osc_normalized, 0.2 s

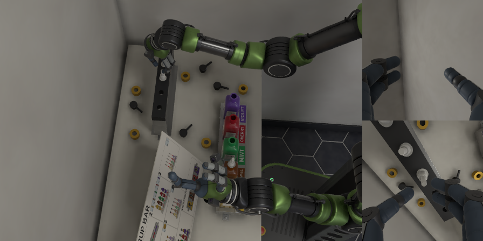R 713 -167 258, -5 1 -100, -97 25 5, 25, tips 0 -21 145, 12 20 147, -12 21 146. L 462 323 691, 45 12 88, 85 23 -47, 63, tips 0 41 146, 12 -40 147, -12 -40 146. Base. Camera 393 579 1548, 13 -39 -91, -96 -29 -1

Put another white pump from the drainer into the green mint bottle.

[-0.002, 0.002, -0.081, 0.004, -0.011, 0.000, 0.60, 0.000, 0.000, 0.000, 0.000, 0.000, 0.000, 0.000, 0.000, 0.000, 0.000, 0.000, 0.000, 0.000, 0.000, 0.000, -0.01, 0.000, 0.000, 0.000, 0.000, 0.000, 0.000, 0.000, 0.000, 0.000, 0.000, 0.000, 0.000]
